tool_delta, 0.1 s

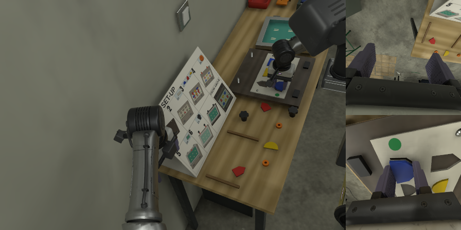R 262 988 932, 0 100 0, -89 0 46, 34. L -167 700 436, 0 100 0, 47 0 88, 94. Base. Camera 1041, -15 75 64, 98 20 0

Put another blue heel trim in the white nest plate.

R501501503500500499490 L500500500 B500500500
